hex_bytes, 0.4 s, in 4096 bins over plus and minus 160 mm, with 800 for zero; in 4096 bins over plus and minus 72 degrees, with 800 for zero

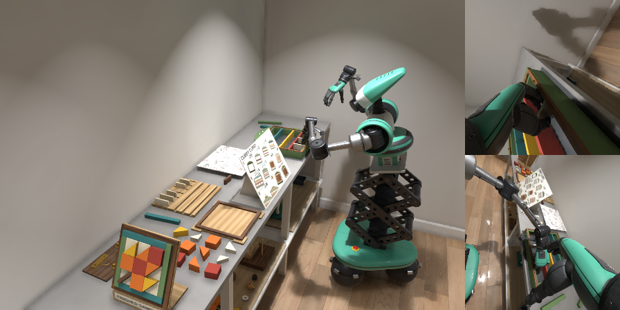R 661 783 2397, 1 100 0, -89 1 -46, 96, tips 15 -12 123, 21 106 124, 4 106 125, -13 107 122, -28 104 102. L 483 1053 2421, -42 88 23, -57 -6 -82, 19, tips 15 -30 124, 24 -66 125, 6 -63 126, -10 -41 62, -22 -40 57. Base. Camera 1089, 0 43 90, 100 0 0

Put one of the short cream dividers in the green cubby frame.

8008008008008008000008008008008008008008008008008008008008008008007D38057A3800800800CB08008008008008008008008008008008008227FD801813800800800
